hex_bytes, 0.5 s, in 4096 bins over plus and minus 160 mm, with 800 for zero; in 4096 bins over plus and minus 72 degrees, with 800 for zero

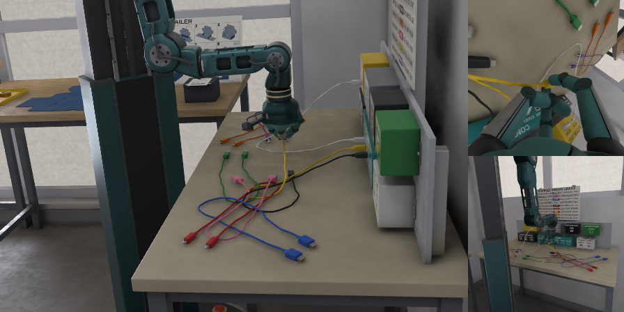R 94 473 1481, 9 77 64, 10 -64 76, 21, tips 0 29 107, 12 7 149, -12 7 149. Base. Camera 554, -2 33 94, 100 7 0

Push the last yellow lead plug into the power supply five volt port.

61F98F7287F958EAD6F48800800800800800800800800800800800800
